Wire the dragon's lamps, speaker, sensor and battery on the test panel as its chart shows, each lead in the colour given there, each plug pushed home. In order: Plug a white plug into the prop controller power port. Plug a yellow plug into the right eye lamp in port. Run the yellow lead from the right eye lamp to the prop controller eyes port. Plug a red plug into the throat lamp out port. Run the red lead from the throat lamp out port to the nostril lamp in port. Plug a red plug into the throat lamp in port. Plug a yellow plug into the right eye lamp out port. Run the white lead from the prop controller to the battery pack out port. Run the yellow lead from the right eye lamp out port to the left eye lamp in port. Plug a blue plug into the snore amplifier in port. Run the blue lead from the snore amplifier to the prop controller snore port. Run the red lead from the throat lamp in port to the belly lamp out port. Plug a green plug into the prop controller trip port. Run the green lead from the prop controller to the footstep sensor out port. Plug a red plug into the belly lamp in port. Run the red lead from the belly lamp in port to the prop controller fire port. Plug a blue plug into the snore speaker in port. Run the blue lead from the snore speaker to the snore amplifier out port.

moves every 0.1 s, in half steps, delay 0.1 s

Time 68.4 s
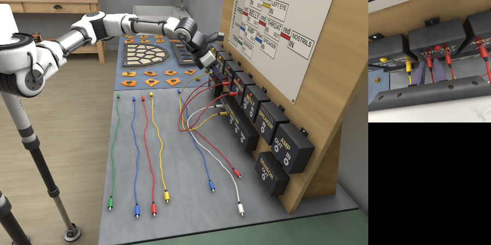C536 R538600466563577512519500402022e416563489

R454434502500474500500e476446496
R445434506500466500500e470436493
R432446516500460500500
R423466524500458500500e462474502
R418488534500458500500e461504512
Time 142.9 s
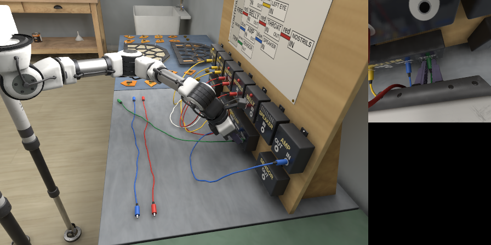C536 R551632407562578512519500402012e451589465

R503500501
hold
hold
R503500501502500499500
hold
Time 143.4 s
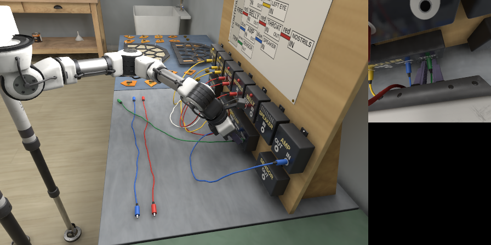C536 R551632407563577512519500402014e451589465

hold
R490496499
R479492496
R461482493500496500500
R443472491500492500500
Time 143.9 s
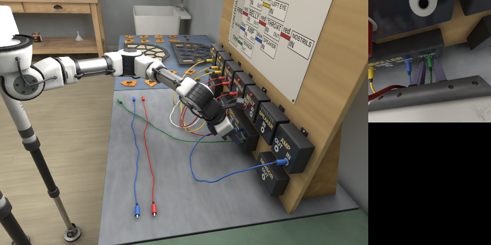C536 R549631407563577512519500402022e450589466

R427462491500484500500e488480515
R417456495500474500500e491470512
R408454503500466500500e494472509
R401458511500464500500e492476510
R401460523500462500500e491472512
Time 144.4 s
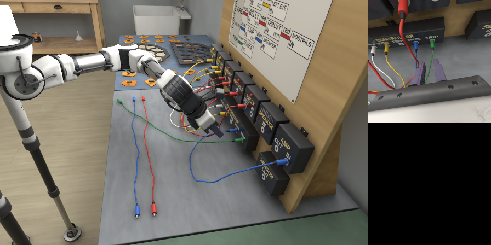C536 R530622406561576523535500406022e447584469

R402468532499460503500e483448518
R403470541499460503500e471412522
R403476548501462502503e462390519
R405484556501462502500e449386520
R408488561498460501500e443392514
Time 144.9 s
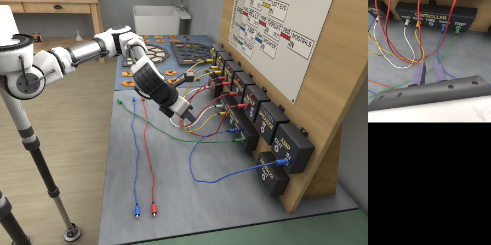C536 R508614413551576539561499421022e441568474

R409494565498460501500e440428520
R411498569499460503500e444468527
R415502571501460502500e444492532
R418502573501460502500e435476528
R419506575501460502500e426458524
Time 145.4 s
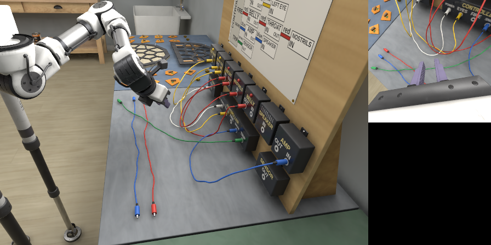C536 R483612431534576555586499448025e427553480

R420508580500460500500e421468525
R423512580500462500500e418494531
R425516581498462501500e417506530
R428516582499462503500e417508525
R428518582501462502500e415508522
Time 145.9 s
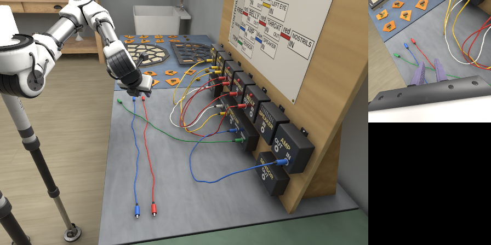C536 R463614451514577563598499480025e406548487

R431522582500462500500e414510517
R434524583500462500500e415512514
R435528585500462500500e418512508
R438532583500462500500
R444536574500466500500
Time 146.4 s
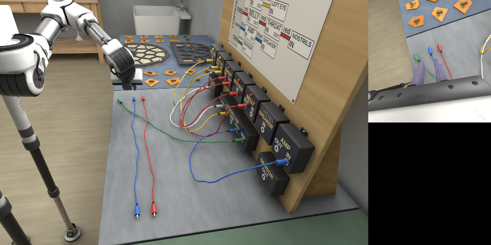C536 R447619470494577564600500510025e384551492

R454538563501470502500
R468532543501478502500
R482524525500486500500
R492512510502494499500
R499504503
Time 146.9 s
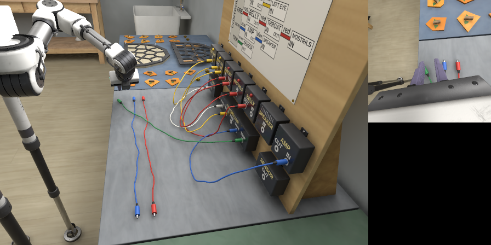C536 R436628486477577560593500536025e373556493

R502500499500500500500
hold
R499500498500500500505
R493506493e502496499
R487516487500498500500
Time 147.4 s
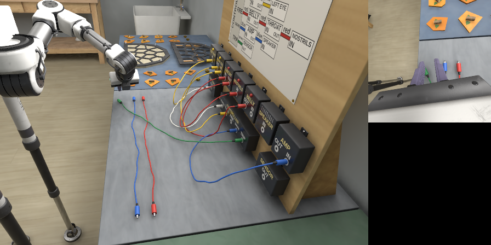C536 R435629486477577560593500537025e374557493

R482532478
R480544475500498500500
R484548482500498500500
R492544491
R496532498e511516503
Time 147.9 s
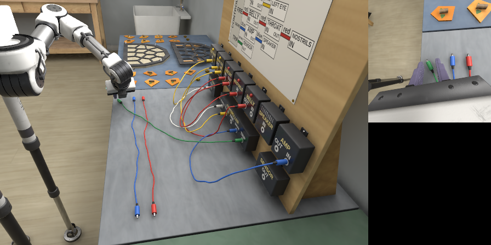C536 R431637482476576560592500538030e375561494

R500520500
hold
hold
R500500500
R500500500500500500470
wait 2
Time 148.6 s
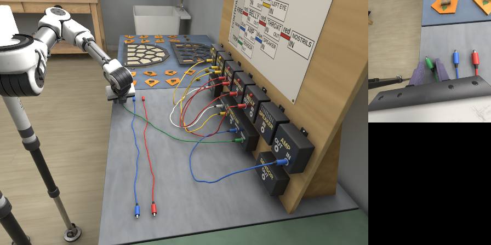C536 R431642481475577559592500538030e376563495

hold
hold
hold
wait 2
R502492499
R506482494500502500500e505484497
